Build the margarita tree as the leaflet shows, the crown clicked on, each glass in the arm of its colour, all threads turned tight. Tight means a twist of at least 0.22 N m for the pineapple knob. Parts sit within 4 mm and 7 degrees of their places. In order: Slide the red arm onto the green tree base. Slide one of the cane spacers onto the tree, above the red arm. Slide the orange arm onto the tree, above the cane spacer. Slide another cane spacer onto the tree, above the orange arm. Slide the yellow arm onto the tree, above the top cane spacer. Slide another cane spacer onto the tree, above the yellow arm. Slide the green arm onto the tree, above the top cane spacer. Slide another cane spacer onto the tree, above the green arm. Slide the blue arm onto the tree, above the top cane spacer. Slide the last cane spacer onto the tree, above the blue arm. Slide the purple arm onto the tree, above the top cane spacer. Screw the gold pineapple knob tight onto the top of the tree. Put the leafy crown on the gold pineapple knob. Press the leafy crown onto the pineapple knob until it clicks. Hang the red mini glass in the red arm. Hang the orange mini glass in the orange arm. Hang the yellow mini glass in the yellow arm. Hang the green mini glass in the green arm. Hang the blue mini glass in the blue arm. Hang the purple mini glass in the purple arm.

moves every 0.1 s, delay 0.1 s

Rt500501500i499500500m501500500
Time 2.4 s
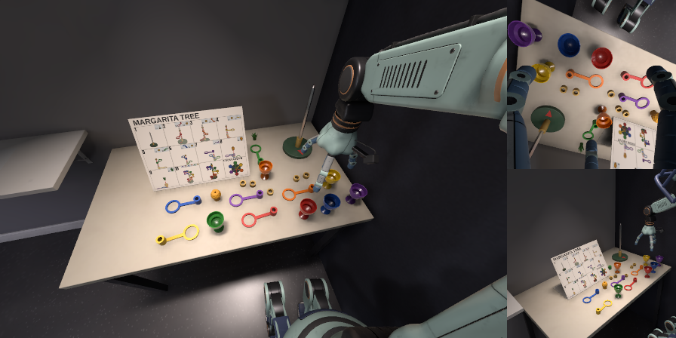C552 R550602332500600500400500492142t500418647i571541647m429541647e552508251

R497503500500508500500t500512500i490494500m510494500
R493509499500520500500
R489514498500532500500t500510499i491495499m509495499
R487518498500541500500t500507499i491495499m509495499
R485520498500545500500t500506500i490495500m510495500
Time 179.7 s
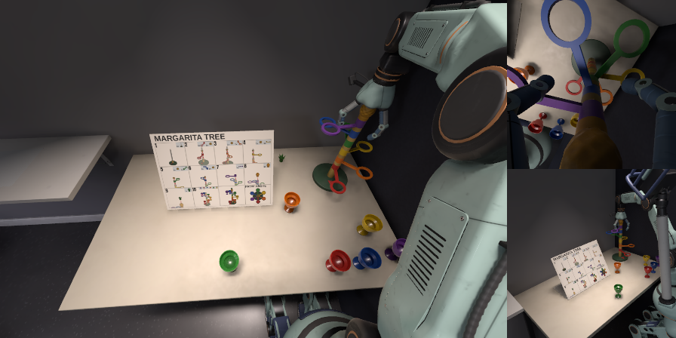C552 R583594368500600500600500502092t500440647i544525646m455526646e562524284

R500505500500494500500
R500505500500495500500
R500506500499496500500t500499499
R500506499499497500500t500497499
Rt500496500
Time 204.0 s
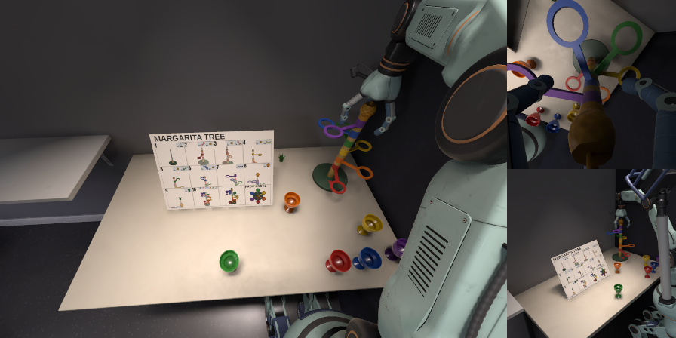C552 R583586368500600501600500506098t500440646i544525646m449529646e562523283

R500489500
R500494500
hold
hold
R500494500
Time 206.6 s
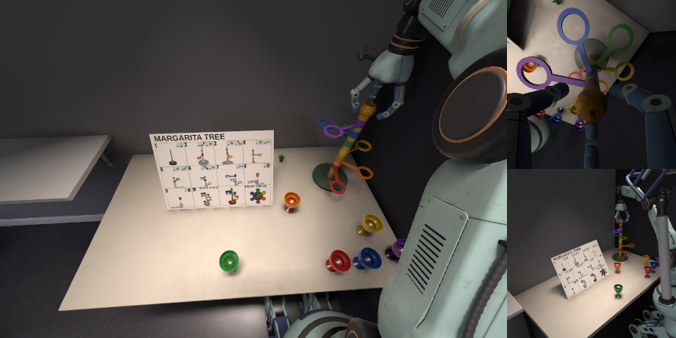C552 R583576368500600500600501506056t500462646i527516647m468519646e563524284

Rt500504500i496497500m504498500
Rt500504500i496498500m504498500
Rt500504500i496498500m504498500
Rt500504500i498499500m504498500
Rt500504501i500500499m503498501
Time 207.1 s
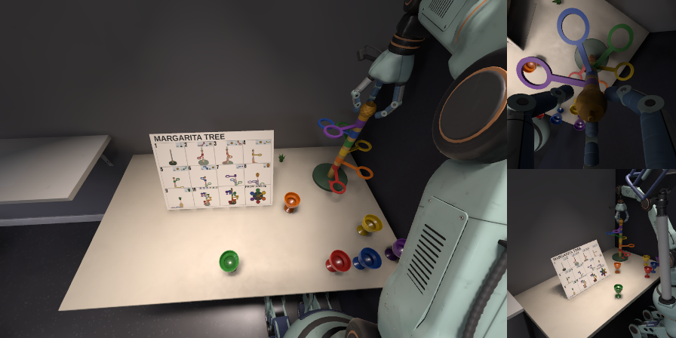C552 R583576368500600500600500506045t500467646i524514647m473516646e563524284

Rt500504500m503498500
Rt500504500m504497500
Rt500505500m505497500
Rt500504500i500501500m500499500
Rt500501500i499500500m501499499
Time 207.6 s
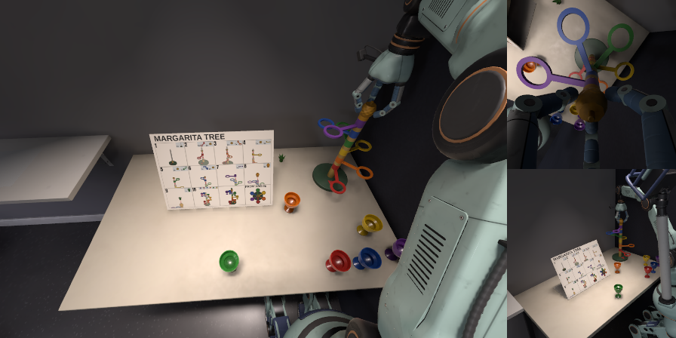C552 R583576368500600500600501506040t500473647i525514646m476514647e563524284

Rt500513494i482490492m519489491
Rt500527486i467481479m535480477
Rt500531483i464479474m538478472
Rt500525487i470483481m532481479
Rt500524488
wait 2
R500503500500503500500
R500506500500506499500
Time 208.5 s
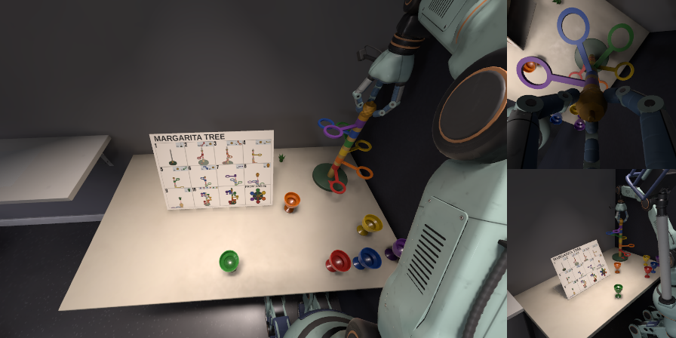C552 R583576368500600500600500504035t500475646i522513645m478514646e563524284

R500506499500509500500t500526486i468482479m533479477
R500506499500511500500t500529484i464481475m535477473
R500506499499512500500t500532481i460480470m537474469
R500506499499512500500t500533480i457480468m537473468
R501506500499508500500i455482467
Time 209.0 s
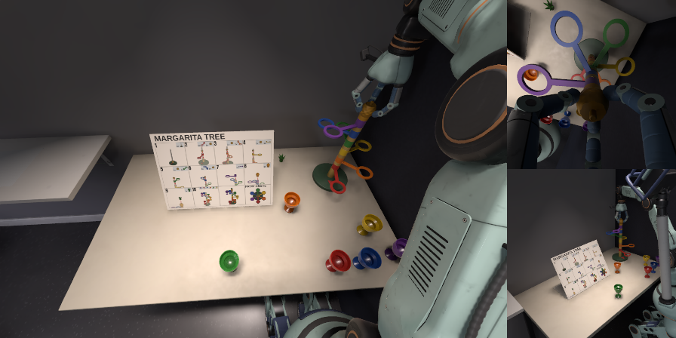C552 R583576367500600500599500488034t500476645i526510645m482516645e562523283

Ri455483468m534471469
hold
Ri454485468m533470469
R501506501499500500500
R501506502499495500500i453486467m532469469
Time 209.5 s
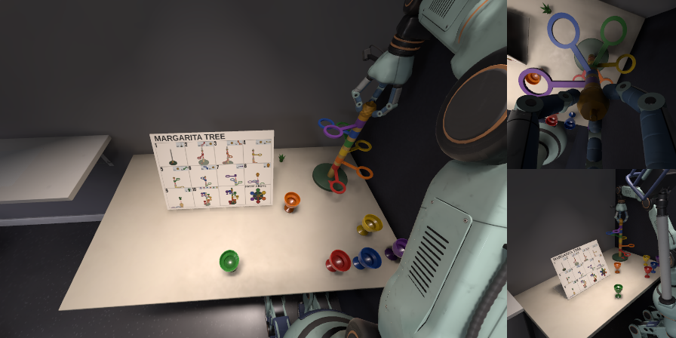C552 R583576367500600501599500486034t500476645i526509645m483516645e562523283

R501506502499490500500
R501506502499492500500
hold
hold
Rt500515492i471490484m522480484
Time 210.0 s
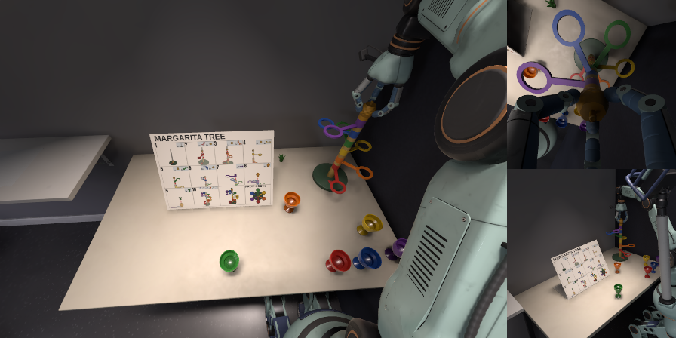C552 R583576368500600500600500497034t500476645i523512645m480514645e562523284

R501506501t500475502i511507501m487507501
Rt500467503i516509501m485509501
Rt500465502i517512502m484511501
Rt500474497i518511500m483511500
Rt500492498i511507500m487506500
Rt500501500i504503500m493502500
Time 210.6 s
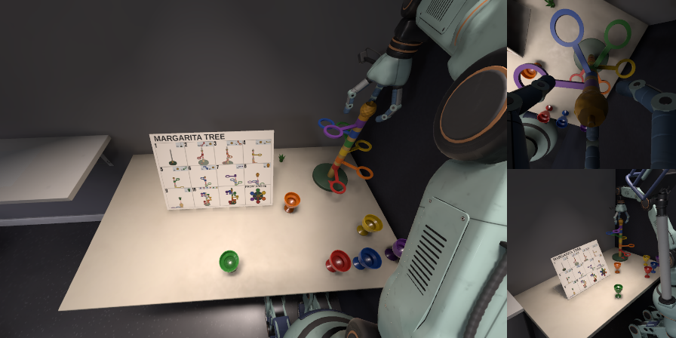C552 R583578368500600500600500496091t500435646i543524646m460525646e562523284

Rt500505501
Rt500504501
hold
Rt500501500
hold
Rt500513500i491495501m508495501
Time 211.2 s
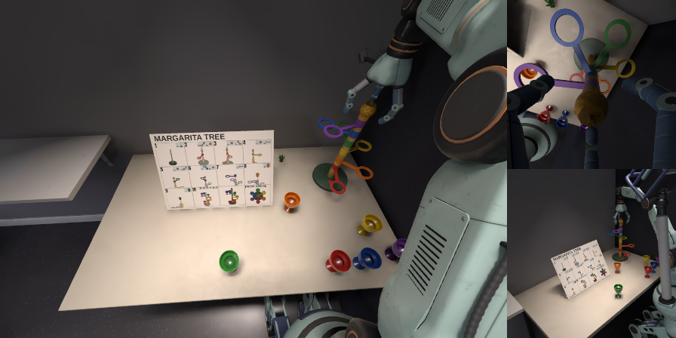C552 R583578367500600500600500496092t500440647i545525646m456526646e562523284

Rt500522500i488493500m511493500
Rm510494500
hold
Ri498499500
hold
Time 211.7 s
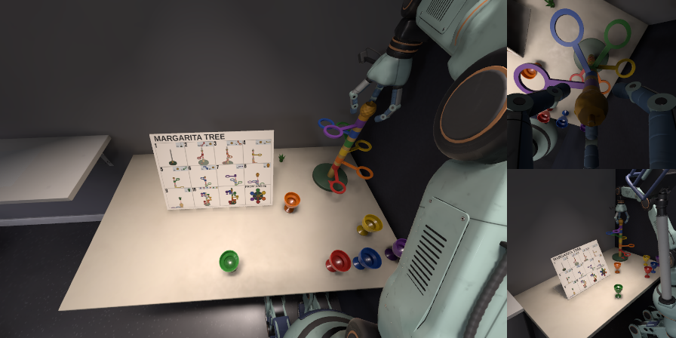C552 R583578367500600500600500496060t500462647i533519646m467519646e562523284

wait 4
R500491500
R500482500
R498476500500499500500
R493476501
R481482504500497500500
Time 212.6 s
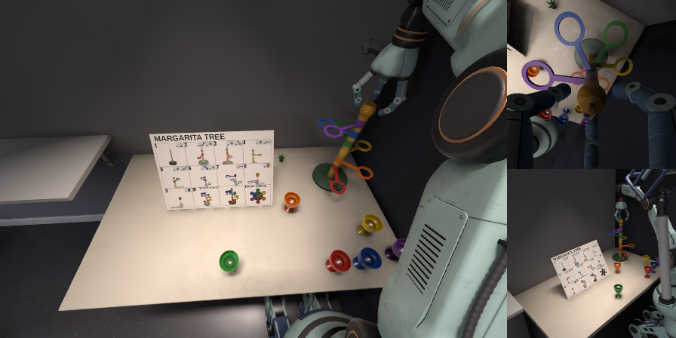C552 R583570368500600500600500497060t500462647i533519646m467519646e563524285

R470491507500494500500
R460502511500492500500
R455513514500491500500
R455524517500490501500
R457533518500489501500
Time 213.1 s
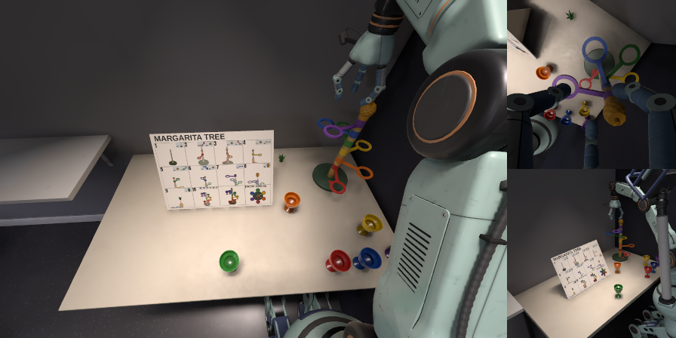C552 R564570373501600500600499510060t500462647i533519646m467519646e556527289

R461540518500489500500
R465544518500489500500
R470547516500490501500
R474549514500491501500
R478551512501492501500
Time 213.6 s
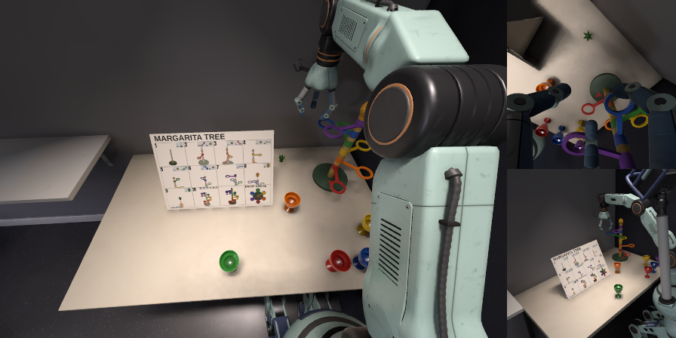C552 R544593381500600499596500529060t500462647i533519646m467519646e549533296

R481554511501491500500
R484554510500491500500
R486555510500492501500
R488557510501493501500
R490556510501493500500
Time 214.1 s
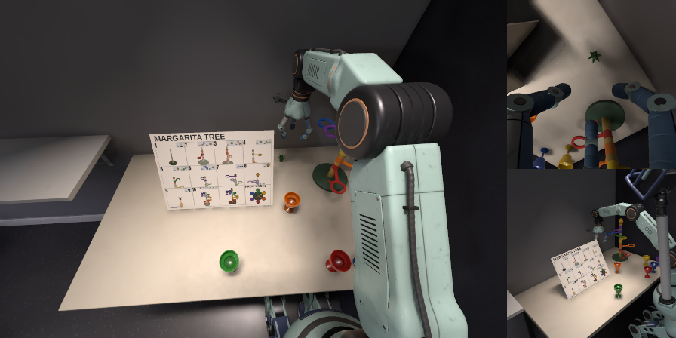C552 R535623387500600499590501544060t500462647i533519646m467519646e545543304

R492553510500494500500
R494548510501495500500
R496537508501497500500
R497524505
R498511503500499500500
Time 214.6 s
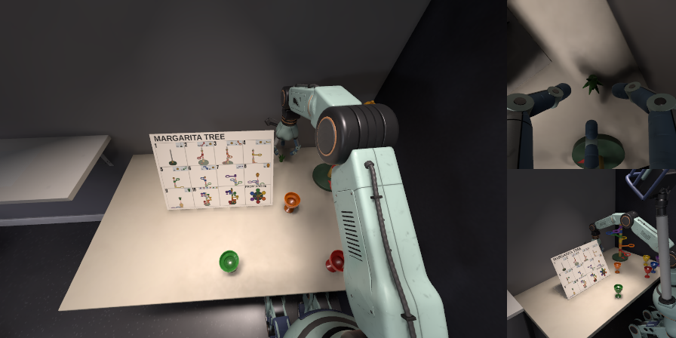C552 R531647392500600499586500551060t500462647i533519646m467519646e543556312

R500504501
hold
hold
R500506500501500501500
R500514500
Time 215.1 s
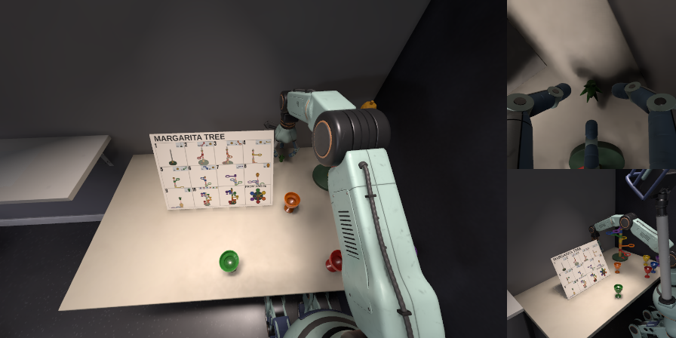C552 R531649393500600500585500552060t500462647i533519646m467519646e543557312

R501520499
R501521500
R501520500
R500517500
R500510500
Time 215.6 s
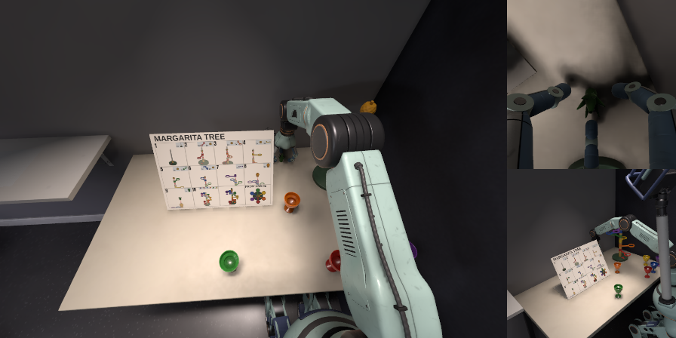C552 R531660392499600500585501552060t500462647i533519646m467519646e543561314

hold
hold
hold
Rt500519501i488493502m512493502
Rt500518501i490494502m510494502
Rt500520499i488493501m512493501
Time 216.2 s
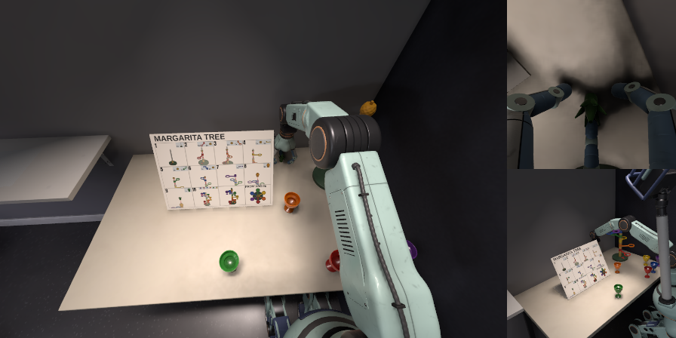C552 R531662392499600500586501552046t500472648i528516648m472516648e543562314

Ri486492498m514492498
hold
hold
Ri496498499m504498499
Rt500501500i494498499m506497499
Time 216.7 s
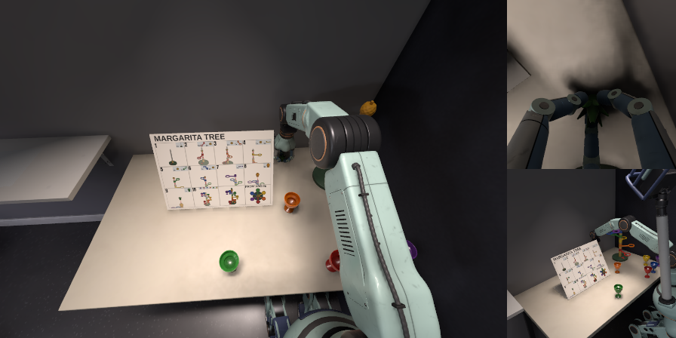C552 R531662392499600500586501552015t500486647i514508647m486508647e543562314

Ri492497498m508496498
Rt500502500i490496497m510495497
Rt500503499i489496495m511495495
Rt500504499i488496494m513495494
R500499500t500505498i487496493m514496493
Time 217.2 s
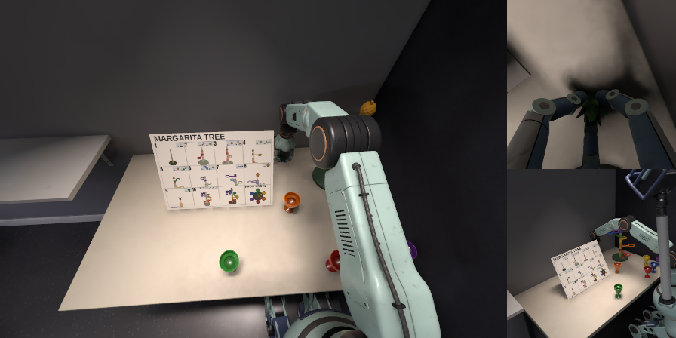C552 R531661392499600500586501552013t500485647i513507648m487506648e543562314

R500491500
R500480499
R501467498
R502456496
R504447492
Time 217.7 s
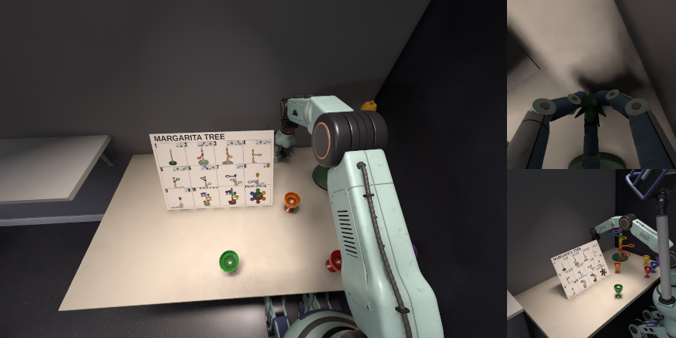C552 R532651392499600501585500552013t500486647i513507647m487507648e543554311

R507443488500499500500
R510441485
R512443484499498500500
R514444484
R517444484499498500500
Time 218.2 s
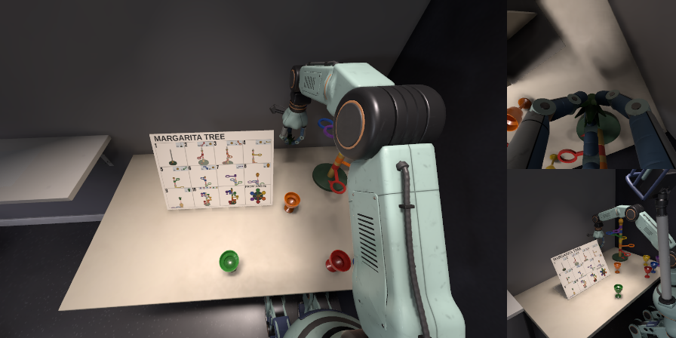C552 R537620385499600501584500554013t500486647i513507647m487507648e547537299

R520445485
R523445485499499500500
R525447486499498499500
R528448486
R532451487500498500500
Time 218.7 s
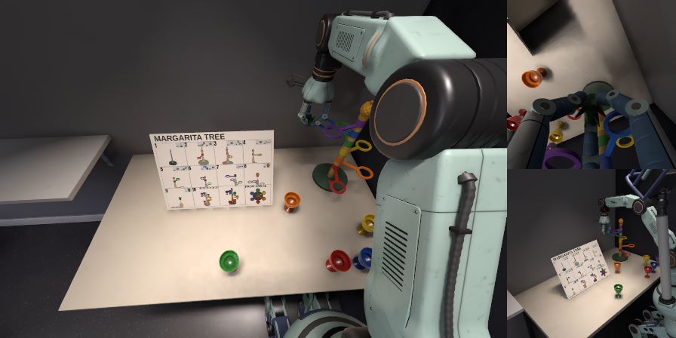C552 R549590377499600500582500557013t500486647i513507647m487507648e552527289

R535452487
R539455488499498500500
R543460488
R546471488499499499500
R545481489500499499500
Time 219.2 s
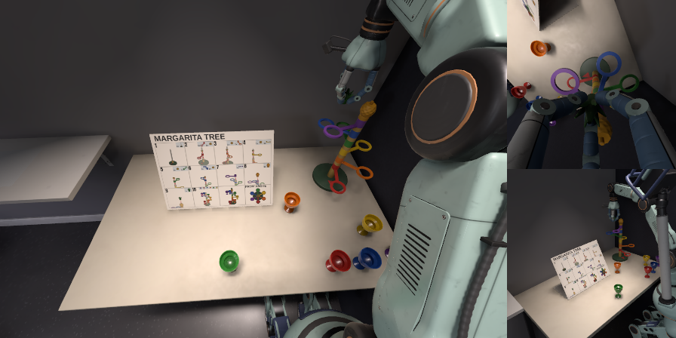C552 R572565369499600500581501559013t500486647i513507647m487507648e560525286

R536492492
R526499496
R513501498
R504501500
hold
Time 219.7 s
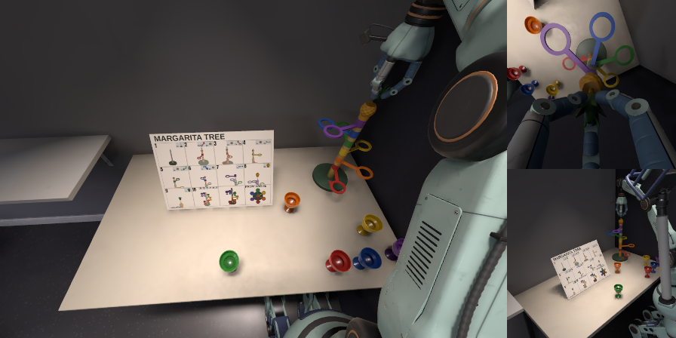C552 R584563367499600500580500560013t500486647i513507647m487507648e564526286

hold
R498504500499499500500
R497507500499498500500
R498508501
R499507501
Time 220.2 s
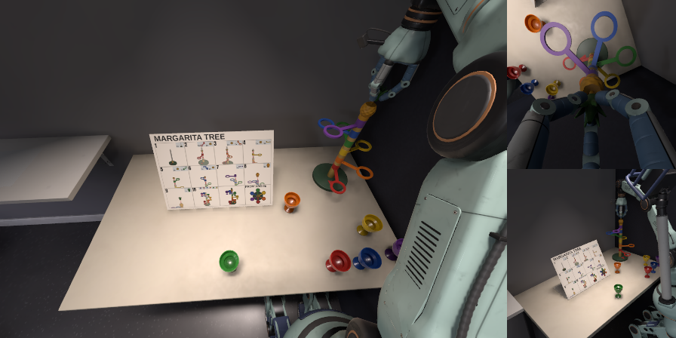C552 R584566367500600499579501561013t500486647i513507647m487507648e564526286

R499507500
R499507500
hold
hold
R500500500
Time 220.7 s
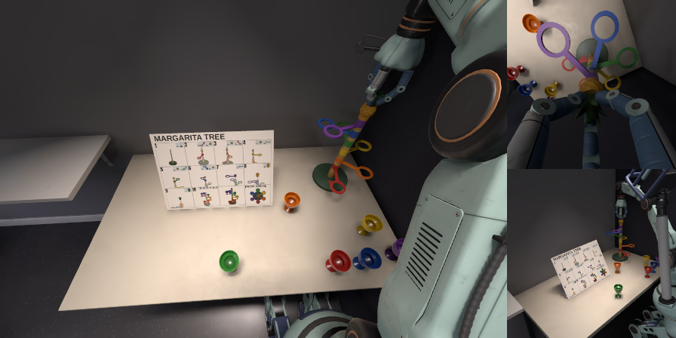C552 R583568367500600499579501561013t500486647i513507647m487507648e563525286

hold
Rt500489500i510506500m490506500
Rt500481500i512507500m488507500
Rt500483498i510506498m490506498
Rt500478499i513508500m487508500
Rt500481499i515509500m485509500
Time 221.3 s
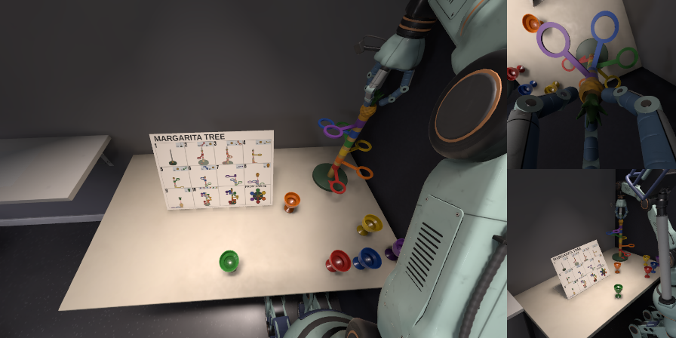C552 R583568367500600499579501561040t500468646i523513646m477513646e563525286

Rt500488501i517510501m484510501
Ri511507500m489507500
hold
hold
hold
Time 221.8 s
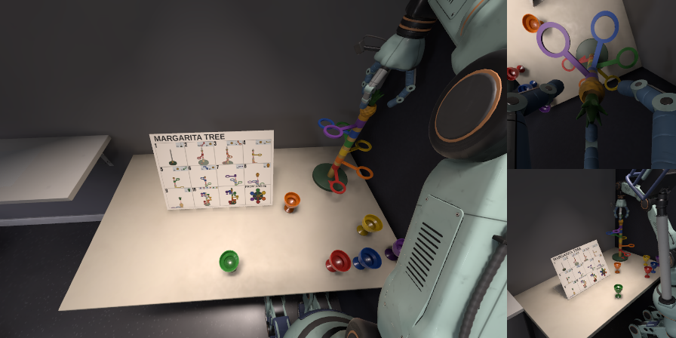C552 R583568367500600499579501561078t500453647i540523646m460523647e563525286

hold
R500509500
R500518500
R500524500
R500526501
R500525501
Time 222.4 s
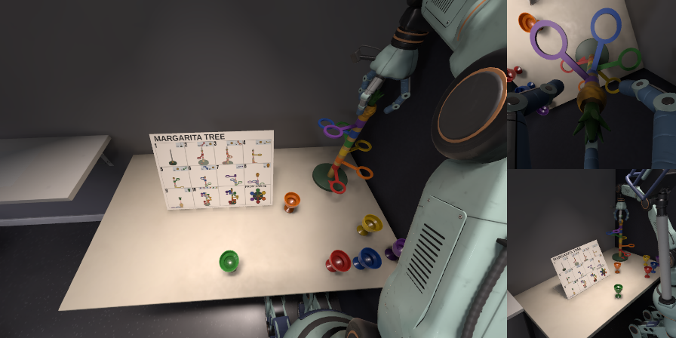C552 R583576368500600499579501561078t500453647i540524646m460524647e563524284

R500522500
R500516499
R500511500
R500509500
R500512500
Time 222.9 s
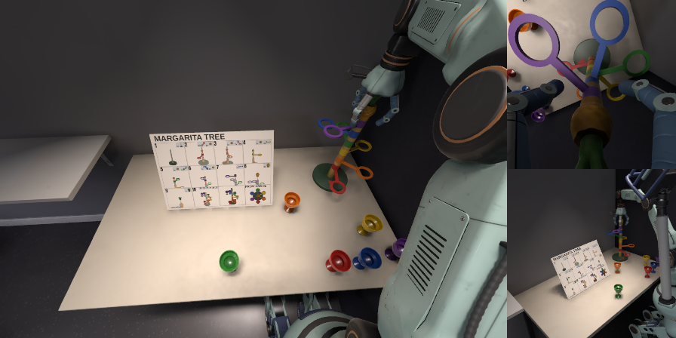C552 R583585368500600500579500561078t500453647i540524646m460524647e562523284

R500515500
R500518501
R500521501
R500524501
hold
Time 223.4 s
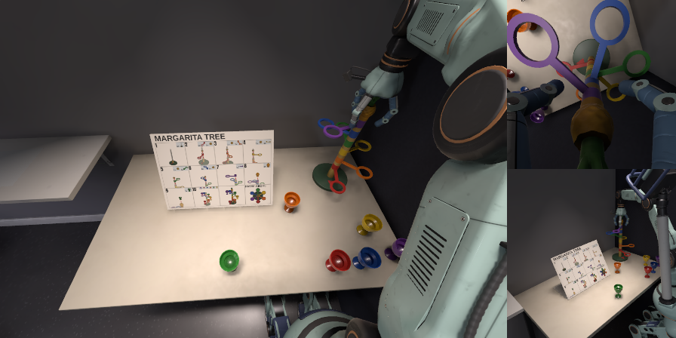C552 R583585368500600500579500561078t500453647i540524646m460524647e562523285

R500523501
R500517501
R500510501
R501501501
R500492501
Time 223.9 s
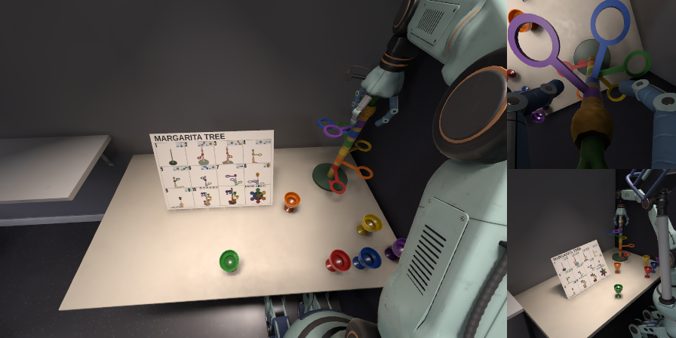C552 R583585368499600499579501561078t500453647i540524646m460524647e562524284

R500483500
R500476500
R500476500
R500478500
R500480500
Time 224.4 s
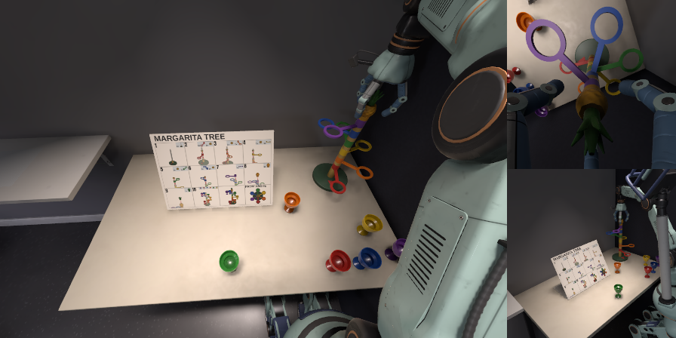C552 R583573368500600500579501561078t500453647i540524646m460524647e563524284

R500484500
R500491500
R500497500
hold
hold
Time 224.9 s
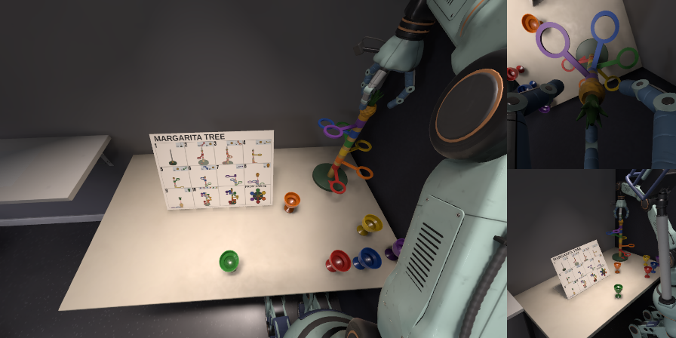C552 R583569367500600499579501561078t500453647i540524646m460524647e563525285

Rt500511500i490494500m509494500
Rt500520502i489494503m512493503
Rt500520502i489494503m511493503
Rt500521499i488493501m513493501
Rt500516498i485491499m516491498
Ri485491498m516491497
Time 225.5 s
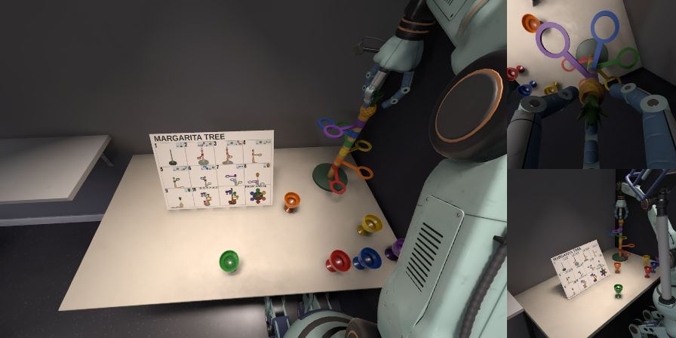C552 R583569368500600499579501561037t500479648i526515649m475515649e563525285

Ri488493498
Rt500502499
Rt500503499i497498499m503498499
Rt500504498i497498499m505497498
Rt500505498i496497498m507496498
Rt500506497i494496497m509495496
Ri493496496m510494495
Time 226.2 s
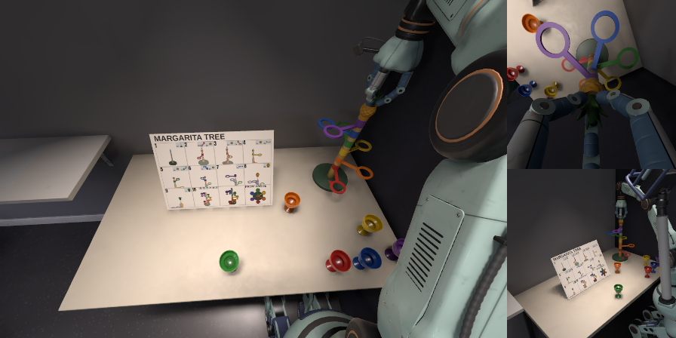C552 R583569367500600499579501561013t500486647i513507647m487507647e563525285

R500499501t500507497i492496496m511494495
R500498501i491495495m511494494
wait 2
Rt500482500i512507500m488507500
Rt500484498i510506499m490506499
Rt500485497i510506498m490506498
